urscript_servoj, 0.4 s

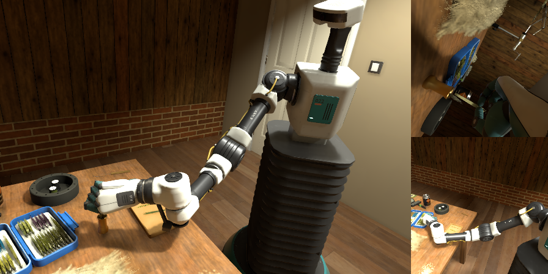R joints 51 24 43 -62 -65 5, 558 -641 114, -49 -84 -23, 87 -50 0, 0, tips 18 38 106, 19 54 107, 7 45 63, -10 42 56, -22 41 51. Torso joints 226. Camera 1088 -303 540, -92 -11 -38, -16 98 9
servoj([0.8829, 0.4177, 0.7513, -1.0837, -1.1350, 0.0930])
rq_move(255)
set_thumb([0.018, 0.038, 0.106])
set_index([0.019, 0.054, 0.107])
set_middle([0.007, 0.045, 0.063])
set_ring([-0.010, 0.042, 0.056])
set_little([-0.022, 0.041, 0.051])
set_torso([0.226])

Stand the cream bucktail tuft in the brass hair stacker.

servoj([0.8793, 0.4169, 0.7441, -1.0871, -1.1310, 0.1020])
set_thumb([0.020, 0.055, 0.095])
set_index([0.022, 0.039, 0.097])
set_ring([-0.010, 0.042, 0.057])
set_little([-0.021, 0.041, 0.052])
